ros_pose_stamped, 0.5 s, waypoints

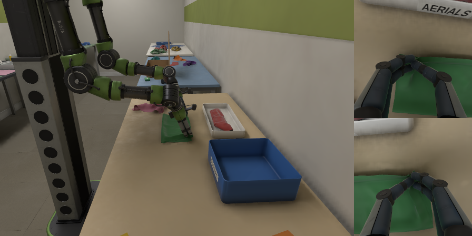R 542 -131 30, 38 0 -93, 0 -100 0, 0, tips 0 -7 145, 12 4 147, -12 6 146. L 545 106 30, 37 0 -93, 0 -100 0, 0, tips 0 4 141, 12 -5 144, -12 -6 144. Base. Camera 442 -1074 524, 5 91 -40, 100 -5 0
right_pose: {position: {x: 0.5424, y: -0.1312, z: 0.0303}, orientation: {x: -0.981, y: 0.000, z: -0.193, w: 0.002}}
right_gripper: {position: 0.0000}
right_thumb: {thumb_x: 0.0000, thumb_y: -0.0065, thumb_z: 0.1452}
right_index: {index_x: 0.0115, index_y: 0.0044, index_z: 0.1466}
right_middle: {middle_x: -0.0115, middle_y: 0.0056, middle_z: 0.1464}
left_pose: {position: {x: 0.5455, y: 0.1063, z: 0.0299}, orientation: {x: 0.982, y: 0.000, z: 0.191, w: 0.000}}
left_gripper: {position: 0.0000}
left_thumb: {thumb_x: 0.0000, thumb_y: 0.0043, thumb_z: 0.1409}
left_index: {index_x: 0.0115, index_y: -0.0047, index_z: 0.1438}
left_middle: {middle_x: -0.0115, middle_y: -0.0057, middle_z: 0.1441}
base: {forward: 0.0000, left: 0.0000, turn_left: 0.000}

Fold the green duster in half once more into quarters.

right_pose: {position: {x: 0.5428, y: -0.1382, z: 0.0309}, orientation: {x: -0.981, y: 0.000, z: -0.193, w: 0.002}}
right_gripper: {position: 0.0324}
right_thumb: {thumb_x: 0.0000, thumb_y: -0.0261, thumb_z: 0.1453}
right_index: {index_x: 0.0115, index_y: 0.0252, index_z: 0.1464}
right_middle: {middle_x: -0.0115, middle_y: 0.0242, middle_z: 0.1465}
left_pose: {position: {x: 0.5456, y: 0.1128, z: 0.0305}, orientation: {x: 0.982, y: 0.000, z: 0.191, w: 0.000}}
left_gripper: {position: 0.0328}
left_thumb: {thumb_x: 0.0000, thumb_y: 0.0261, thumb_z: 0.1461}
left_index: {index_x: 0.0115, index_y: -0.0246, index_z: 0.1468}
left_middle: {middle_x: -0.0115, middle_y: -0.0244, middle_z: 0.1471}
base: {forward: -0.0001, left: 0.0000, turn_left: 0.000}
